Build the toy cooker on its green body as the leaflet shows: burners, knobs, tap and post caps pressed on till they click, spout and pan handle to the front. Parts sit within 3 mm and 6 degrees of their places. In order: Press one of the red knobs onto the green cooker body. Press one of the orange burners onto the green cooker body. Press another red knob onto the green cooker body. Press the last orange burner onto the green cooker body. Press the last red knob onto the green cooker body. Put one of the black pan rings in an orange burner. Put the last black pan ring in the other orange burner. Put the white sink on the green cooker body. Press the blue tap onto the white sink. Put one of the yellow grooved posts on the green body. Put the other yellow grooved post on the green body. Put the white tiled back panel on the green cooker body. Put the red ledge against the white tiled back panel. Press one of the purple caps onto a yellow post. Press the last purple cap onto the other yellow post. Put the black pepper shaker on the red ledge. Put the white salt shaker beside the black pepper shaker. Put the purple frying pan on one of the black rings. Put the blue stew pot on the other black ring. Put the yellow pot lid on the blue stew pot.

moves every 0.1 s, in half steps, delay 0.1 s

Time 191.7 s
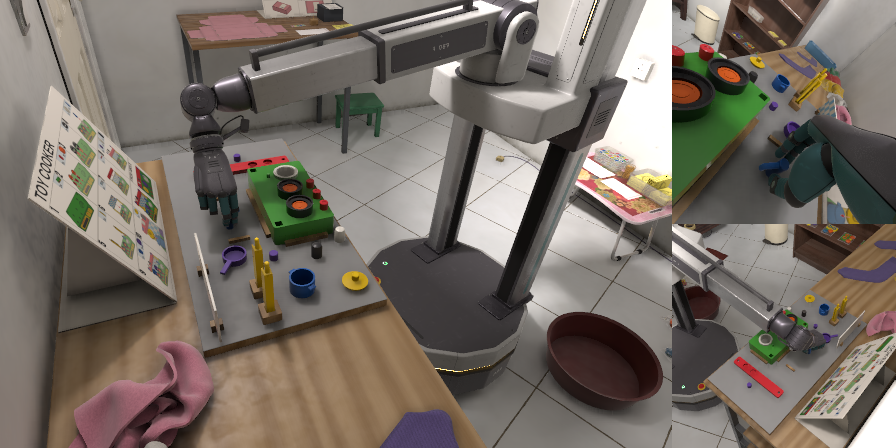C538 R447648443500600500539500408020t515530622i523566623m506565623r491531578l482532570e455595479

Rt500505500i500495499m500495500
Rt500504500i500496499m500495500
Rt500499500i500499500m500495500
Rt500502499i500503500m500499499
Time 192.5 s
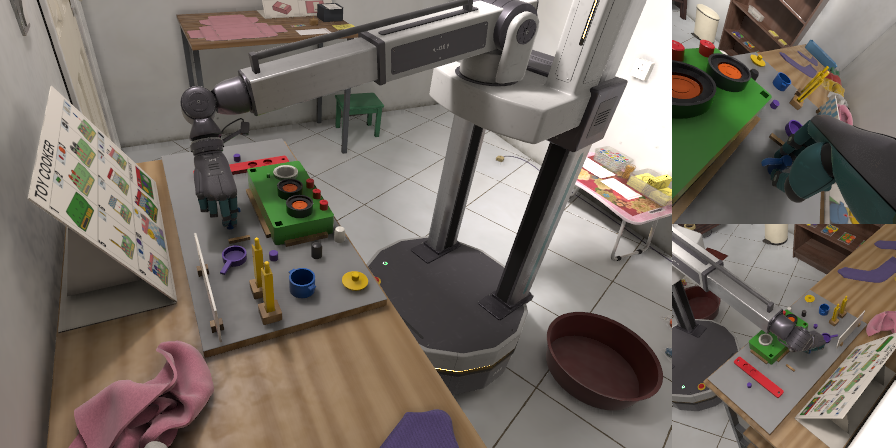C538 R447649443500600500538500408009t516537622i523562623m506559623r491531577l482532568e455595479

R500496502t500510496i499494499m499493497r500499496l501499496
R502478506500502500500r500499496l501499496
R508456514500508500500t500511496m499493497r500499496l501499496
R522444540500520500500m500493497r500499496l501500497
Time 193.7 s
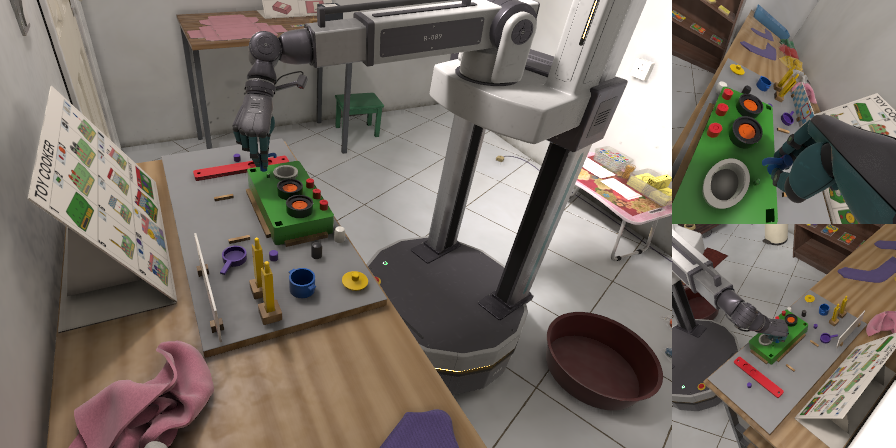C538 R463631475499600497487497401007t515537621i524561623m507558623r492528566l483531557e486580512

R502508506502502500500
hold
hold
hold
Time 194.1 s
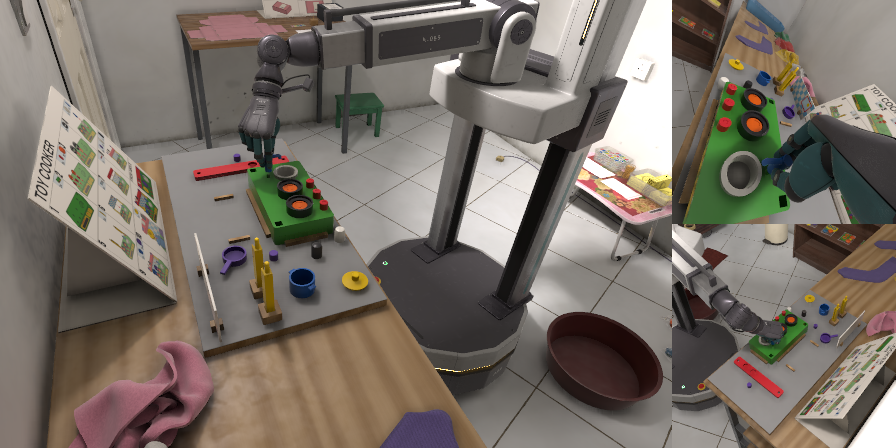C538 R464633477499600497483497402007t515537622i524561623m507558623r492528565l483531556e489582514

hold
R498502500
R498508500500498502500
R498512500
R498512500
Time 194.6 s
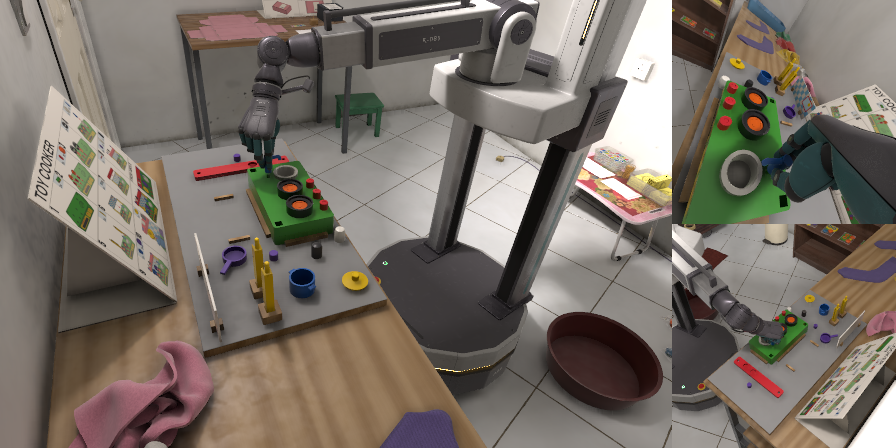C538 R464634477499600498484497401007t515537622i524561623m507558623r492528565l483531556e489582514

R498512500
R498512500
hold
hold
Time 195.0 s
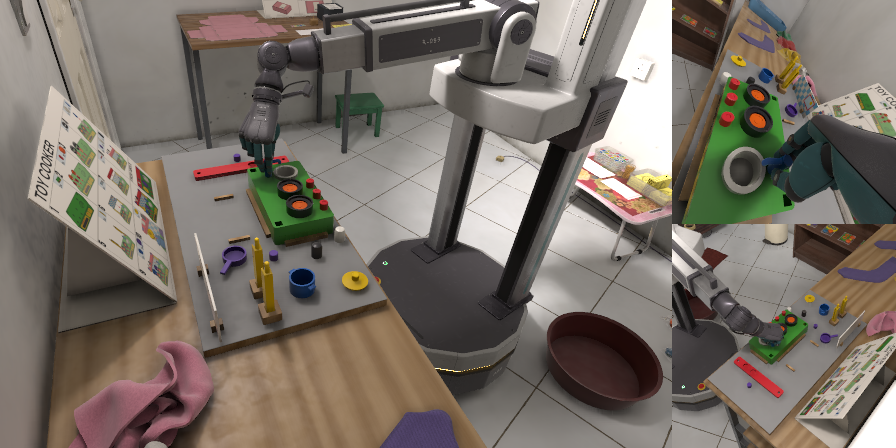C538 R464637477499600497484497401007t515537622i524561623m507558623r492528565l483531556e489585514

hold
R498506500500502500500t501519492i498490497m499489495r500501498
R498510500t503529485i497484495m498484492l501500501
R500514500t504531483i497483494m498483491
R500516500i497482494
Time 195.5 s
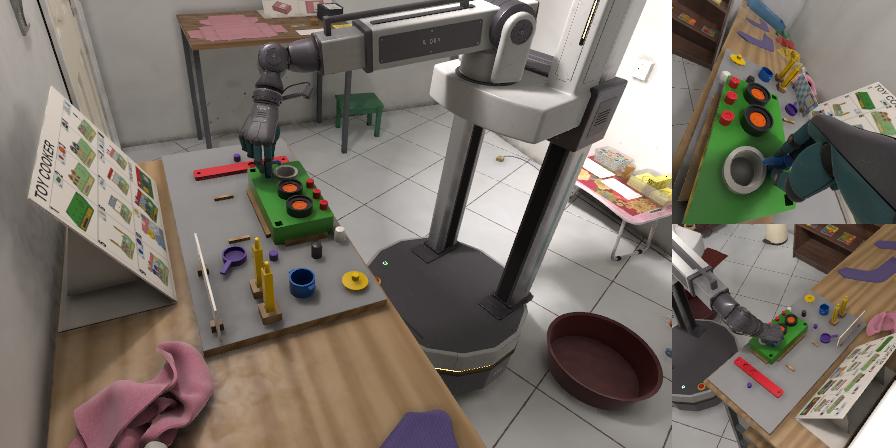C538 R464638477498600497483497402005t515538621i524561622m504555622r492529564l483531556e489585514

R498516498t504529484i496479493m501495498l500500501
R502512496500500498500t503530483i496481494m498491495
R502506498
R500500496
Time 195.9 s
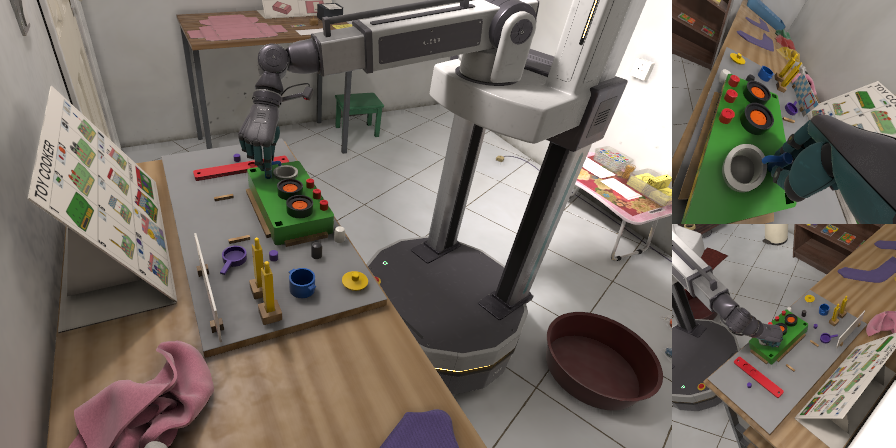C538 R463638478498600497483497402002t517540621i523563623m506550619r492529564l483531556e489586514

R502498496
hold
hold
hold
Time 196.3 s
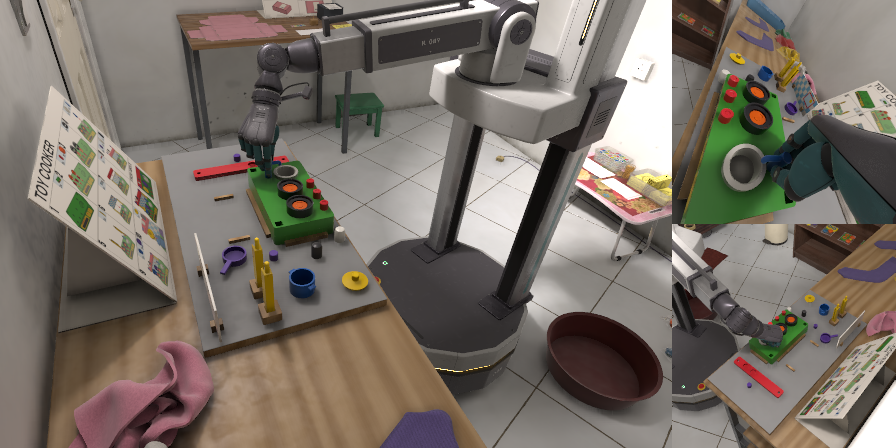C538 R463638478499600497483497402002t518539621i524563623m507550620r492529564l483531557e489586514

R500500498500500500500
hold
R500500498
hold
R500500500500500500500
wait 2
R498500498
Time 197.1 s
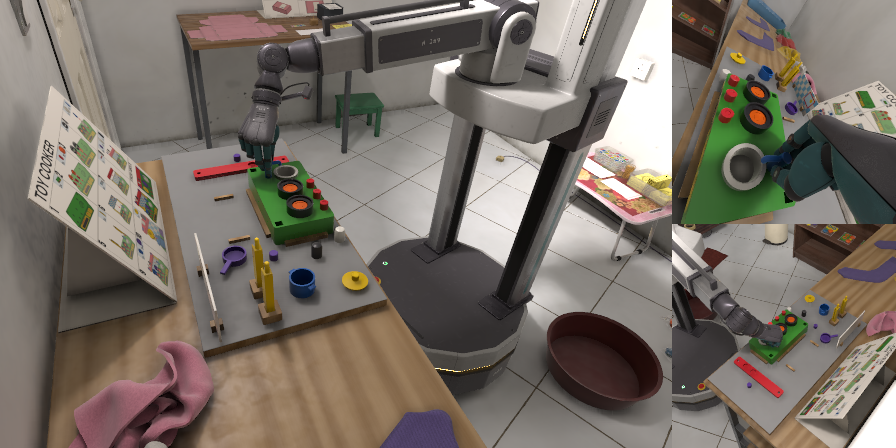C538 R463638478498600498483498402002t518540621i525563623m507550620r492529564l483531557e489586515

Rt501522489i497486496m498493496
R502500496t500507497i499496499m499498499r500500499
R504500496498502500500t500499500i500501500m501500500r500500499l500500499
Rt501499500m501501500r499500500l500500499
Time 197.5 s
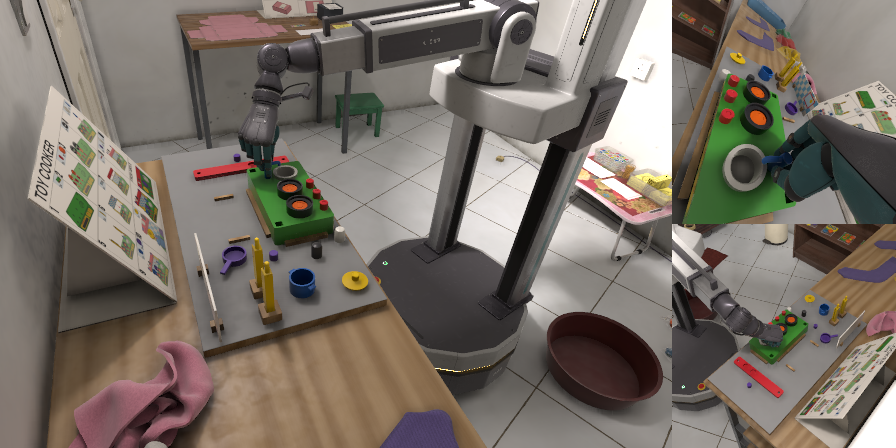C538 R463638478498600498483497402003t517539621i524564623m506550620r492529564l483531556e489586514

Ri500501500m501502500r499500500l500500501
Rt500500499i500501500m501503500r500500501l500500501
Rt500498499i500503500m501506501r501500500
Rt499494500i500505500m502514503r500500503l501499504
R502486498t498493501i499503500m502518504r500499506l500500504
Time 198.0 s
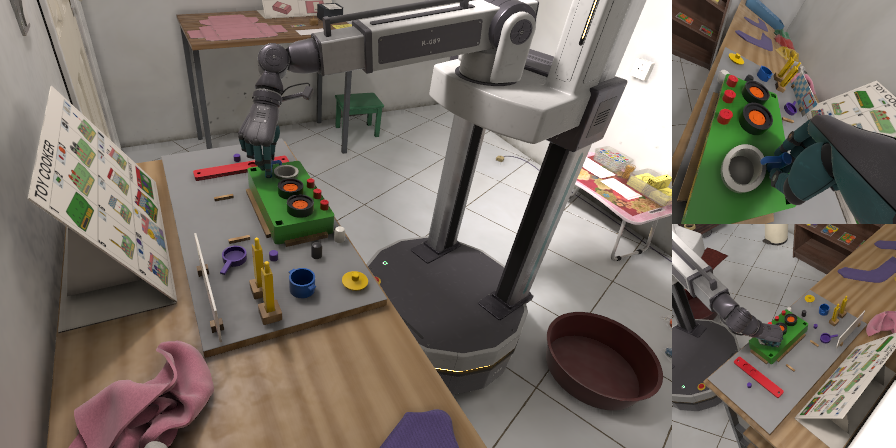C538 R463638478498600497482497402009t517535621i525566623m507551618r493529565l482531557e489586515

R502458498t498495501i499500500m500519504r499501509l500501507
R500428492502502500500i500498500m498512503l500501505
R498404478502506500500t499500500i500497500m498501501r499503507l500501507
R500400452500516498500t499498500i500501500m499498500l500501506
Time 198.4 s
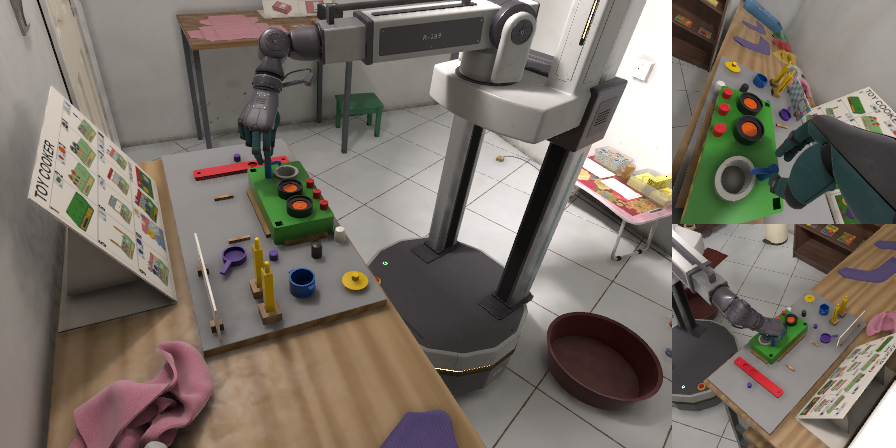C538 R464627476498600498481497402025t515529622i524567623m507572623r492530574l482531564e490579514

R503414424500528498500l500501506
R503440398500538500500l500501502
R505462382500544500500l500500502
R505480376500544500500t500499500
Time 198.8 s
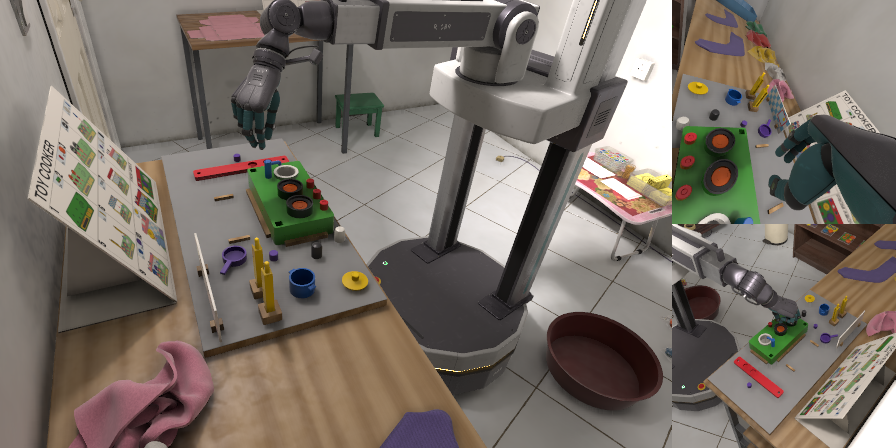C538 R465611459499600499460498408026t515528622i524568623m506569623r491532578l482532569e495564501

R505492374500546500500
R505498376500546500500
R505500374500546500500
R505504374500546500500
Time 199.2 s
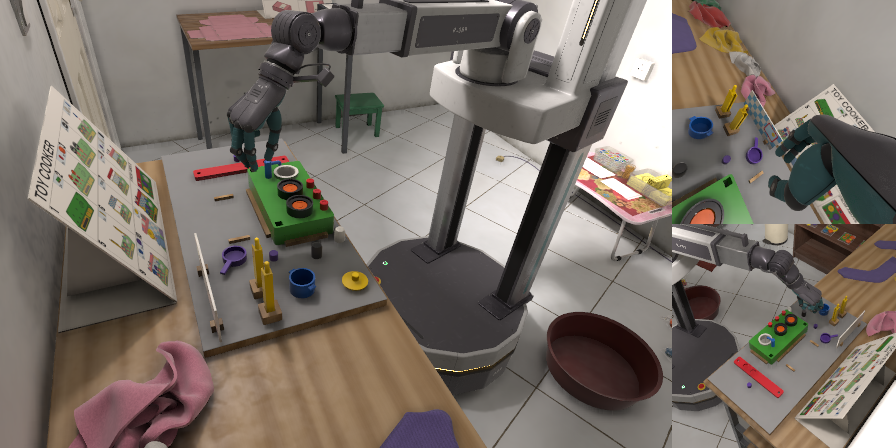C538 R467609433499600500432500427027t515527622i524569623m506569623r491532578l482532570e502561475

R505512374500546500500
R505530382498544500500
R503552392498540502500
R503564420500530502500
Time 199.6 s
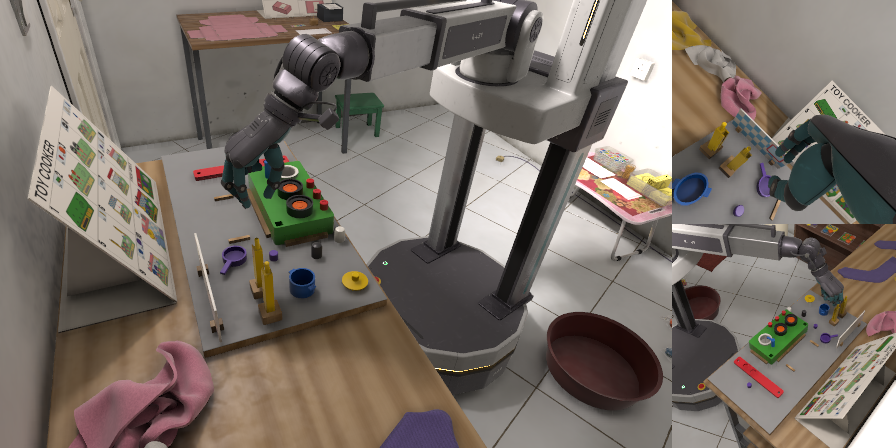C538 R469615405500600500410500456027t515527622i524569623m506569623r491532578l482532570e508566440

R500566454500516500500
R500552482500506500500
R498524498500502500500
R498504502
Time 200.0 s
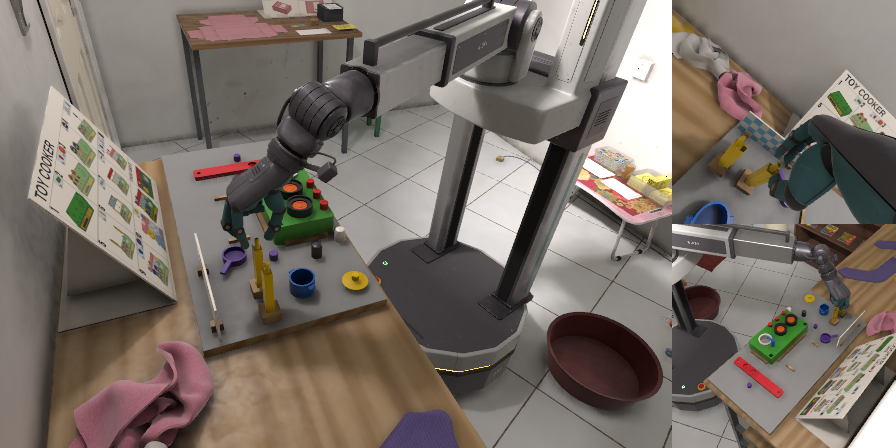C538 R470625398500600501407500463027t515527622i524569623m506569623r491532578l482532570e509574432

R498500502
hold
R498512500
R498530502
R498546502
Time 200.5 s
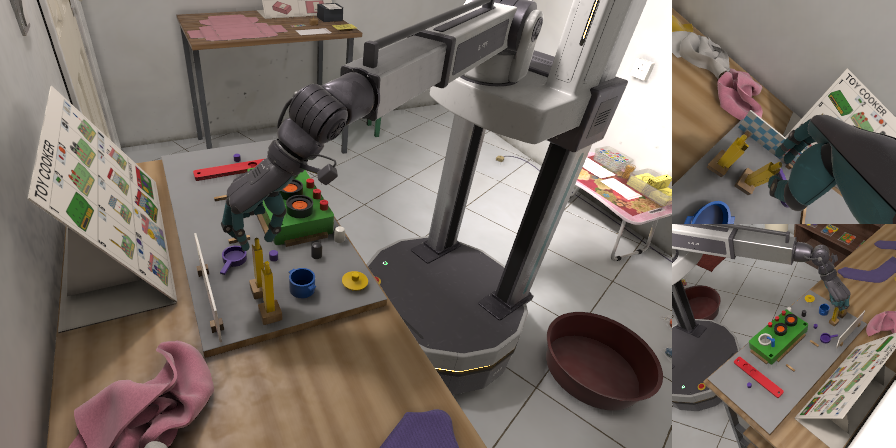C538 R470626398500600501407500463027t515527622i524569623m506569623r491532578l482532570e509575432

R498552502
R498544500498500500500t500503500i500496500m500496500
R500534502t500504500i500495500m500495500
R498520502t500504500i500494500m500495500
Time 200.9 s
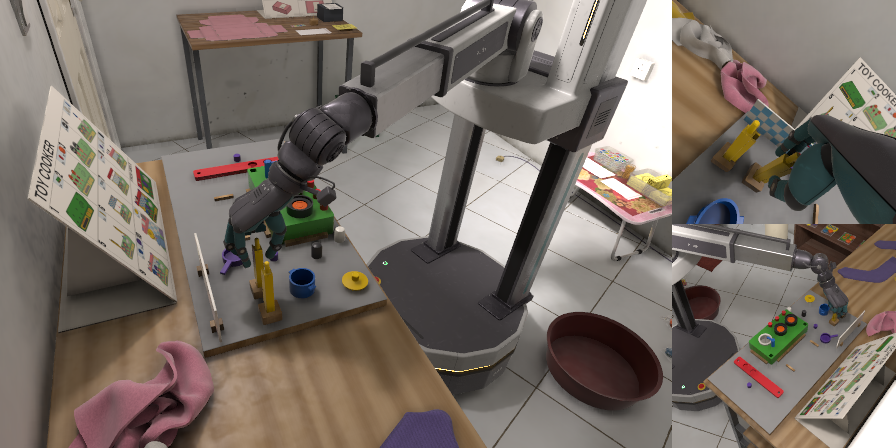C538 R470636398500600500407500463026t515527622i524568623m506568623r491532578l482532570e509583432

Rt500504500i500494499m500495500
Rt500503500i500495499m500495500
Rt500503500i500496499m500495500
Rt500504500i500499500m500495500
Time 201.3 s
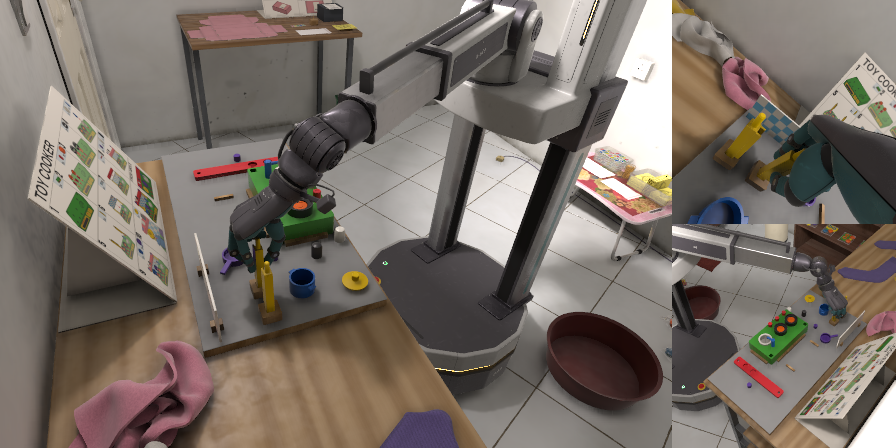C538 R470638399500600500407500463013t515532622i524560622m506561623r491532578l482532570e509586433

Rt500499500i500502500m500499500
Rt501505498i499501500m500498498
Rt501511496i499498499m500495497r500499496l501500497
Rt501515495i499495499m499492497l502499496
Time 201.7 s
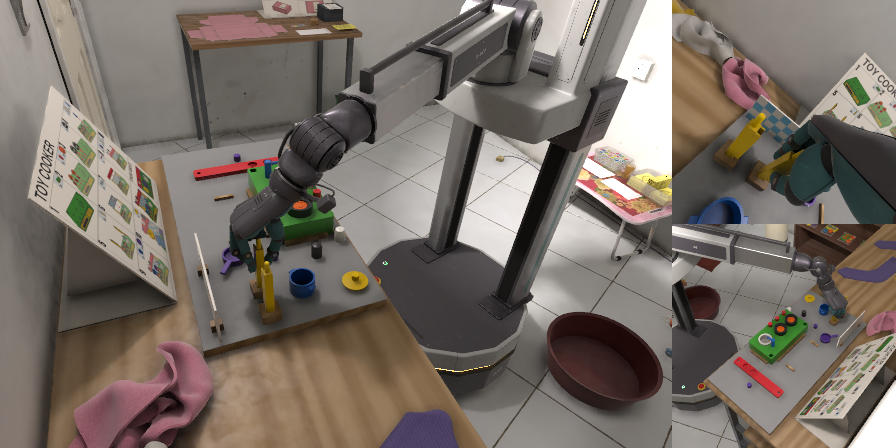C538 R470638399500600500407500463012t515532622i524561622m506559623r491532578l482532570e509586433

Rr500499496
Ri499494499m499492497r500499496l501499496
R500492502i499493498m500491496r500499496l501499496
R500476502r500499496l501499496
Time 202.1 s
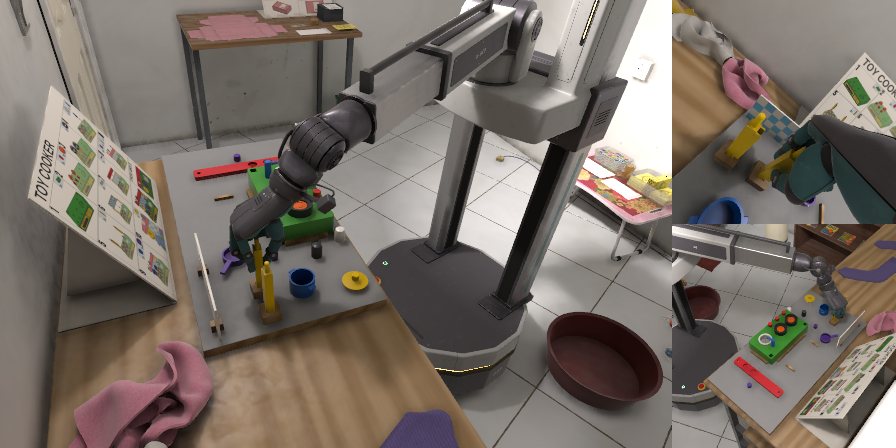C538 R470638399500600500407500463010t516535621i523560622m506559623r491530574l483531565e509586433

R500452506r500499496l501500496
R500426514500498500500t500513495r500499496
R504420544500496500500i499495499r500499496
R511434586500492500500r500499496l500500498
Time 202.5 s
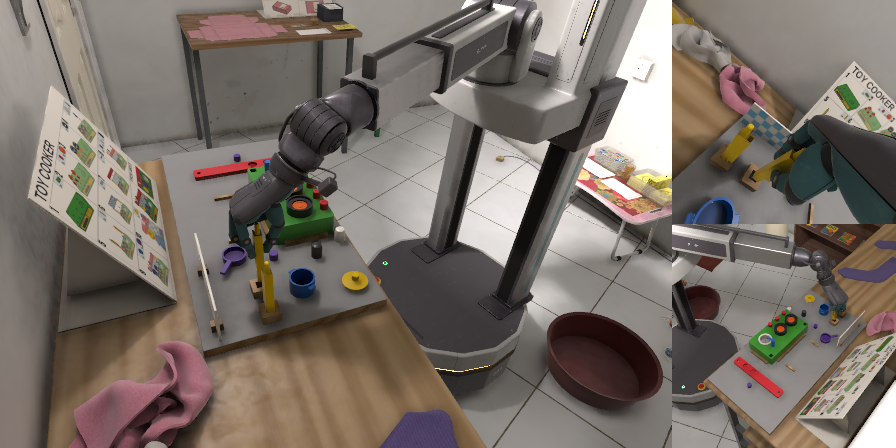C538 R470629400500600500407500462009t516535621i523560622m507558623r492529570l484530560e509578434

R517460620502488500500
R519490632502486500500r500500496l500501499
R517516618502488500500
R511534586500492500500
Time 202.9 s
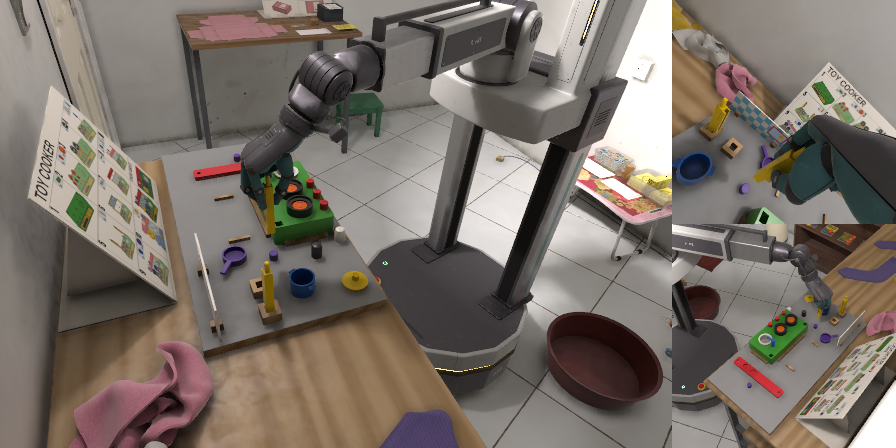C538 R473620422499600500411499455009t515535621i523560622m507558623r492528566l483530557e513570456

R505534550
R502520520r500500497
R500506504502500500500
R498500500
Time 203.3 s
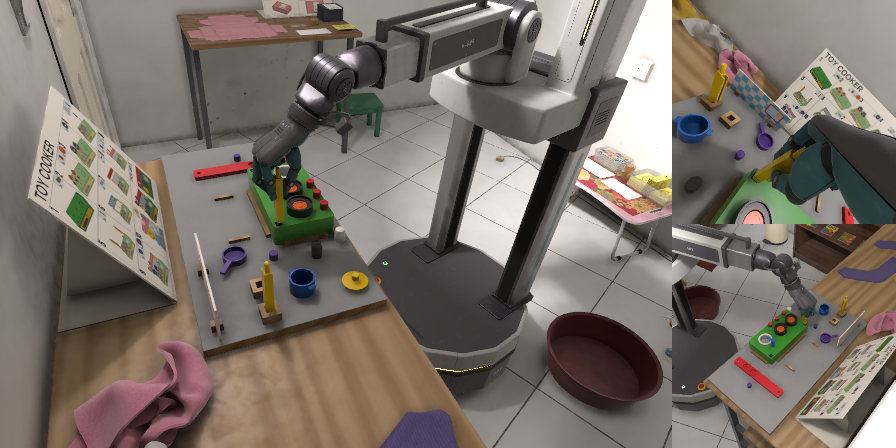C538 R475625434499600500412499452009t515535621i523560622m507558623r492528565l483531557e515575469

hold
R498502500500502500500
R498506500498506502500
R496510500498506502500
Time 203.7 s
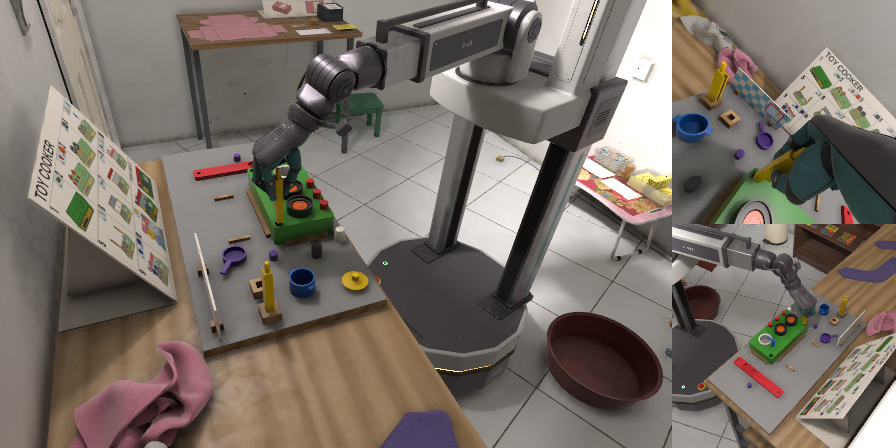C538 R475626434498600500412499453009t515535621i523560622m507558623r492528564l483531557e516575468

R498512500
R498512500
R498512502
R498512502
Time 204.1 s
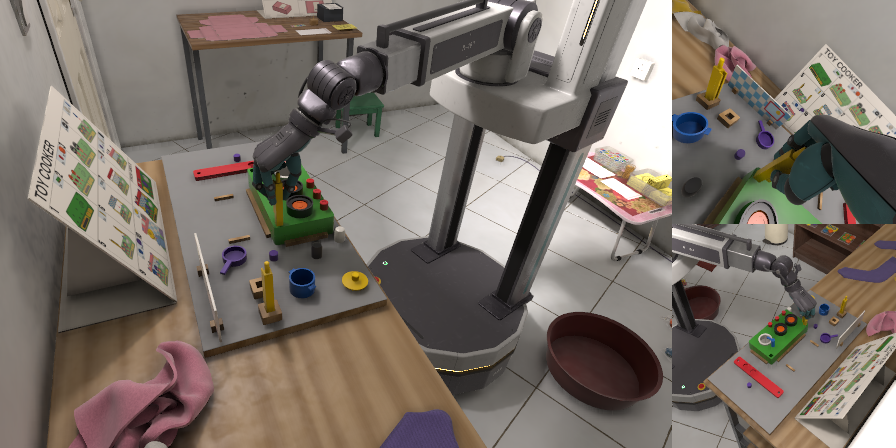C538 R474628434498600500411498455009t515535621i523560622m507558623r492528564l483531557e516577468

R498510500
R498510500
R498512500
R498514502
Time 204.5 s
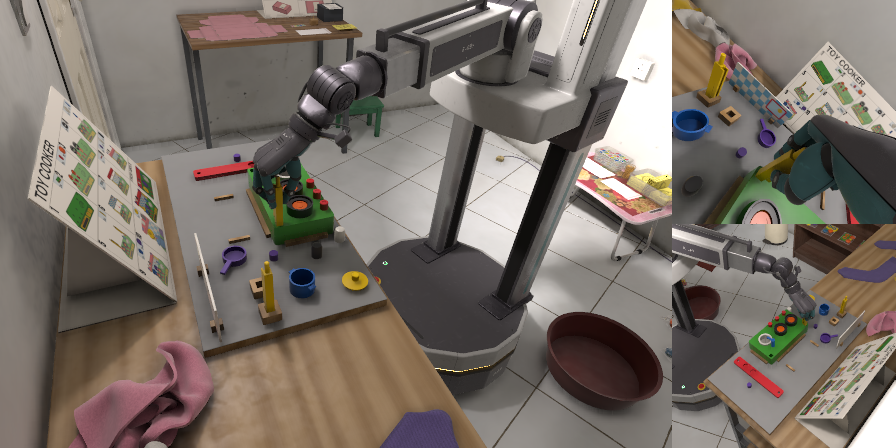C538 R474630434498600500411498455009t515535621i523560622m507558623r492528564l483531557e516579468

R498512502
R498510500
R498508500
Rt499513495i500495499l501500500
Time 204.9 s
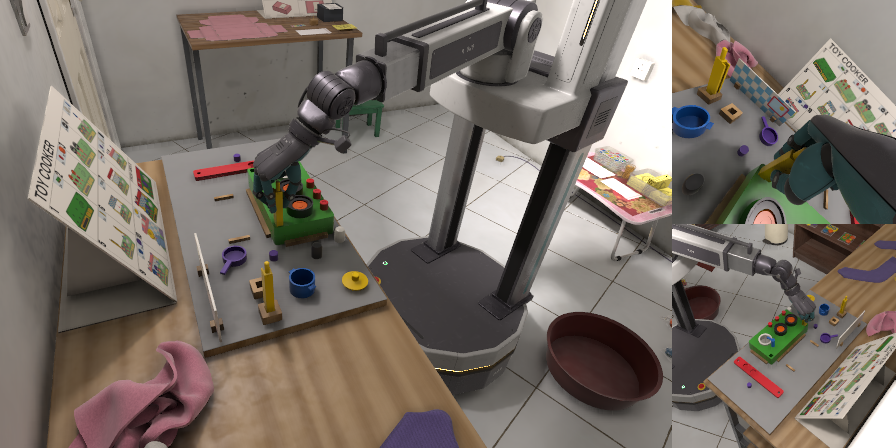C538 R474633434498600500411498455009t515535621i523560622m507558623r492528564l483531557e516581468

hold
hold
Rt500508497i499497499m499494497r500500499l500500501
Rt500502500i500499500m500499500r500501500
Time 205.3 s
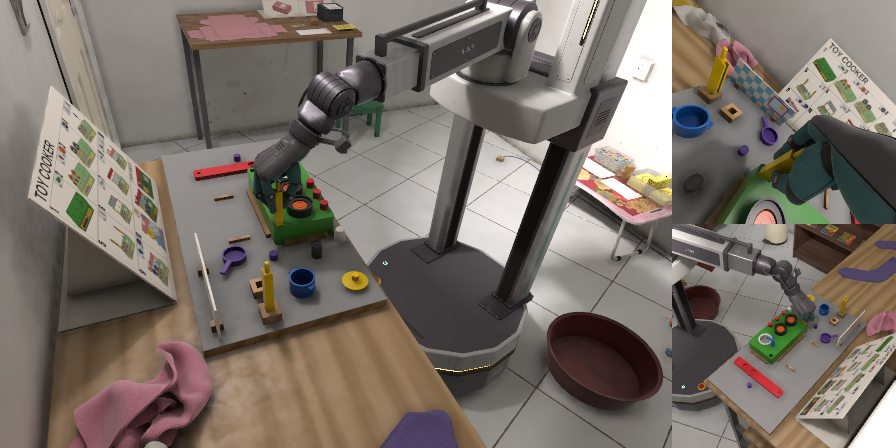C538 R474633434498600500411498455009t515535621i524560622m507558623r492528564l483531556e516581468

Rt500499500i500501500m500501500r500500501l500500501
Rr499500500l501500500
Ri500501500m500501499r500500499
Rt500499500i500501500m500501500r500500499
Rt500496500i500504500m500504500
R498486500
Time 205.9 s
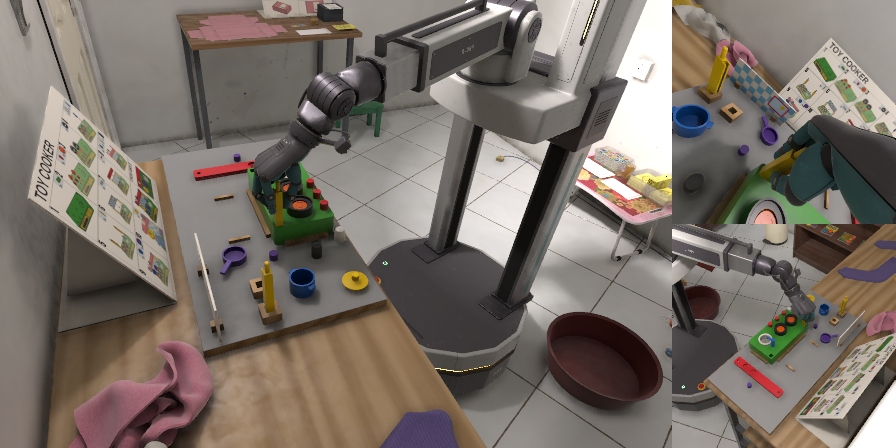C538 R474633434498600500411498455014t515532622i524562623m507561623r492529565l483531556e516582468

R498456500t500498500m500504500r500500503l500500502
R498422498500498500500l500500505
R498394492500492500500r499501508l499501510
R498382472500476500500t500497500i500504500m500504500l499500506
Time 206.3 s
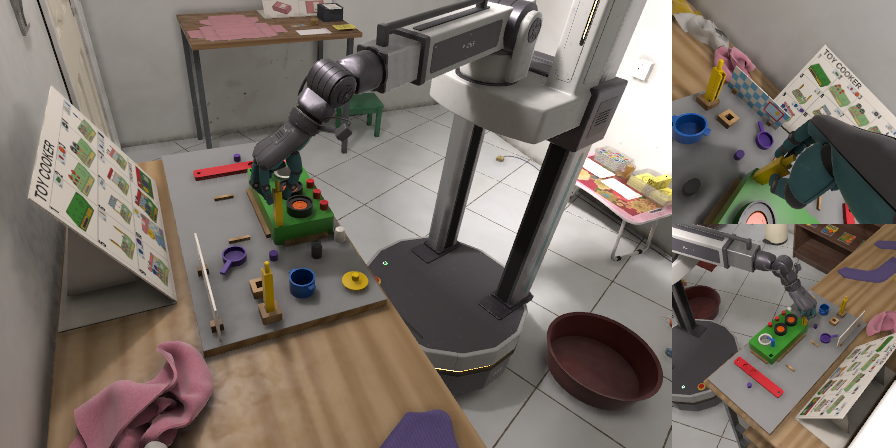C538 R474624434498600500411498454021t515529622i524565623m507565623r492528567l483531558e516574468

R499388442500452498500t500495500i500506500m500506500l500500506
R497410416502430498500r500501503l500500505
R497436398500412498500r500501503
R497462388500404498500r500501503
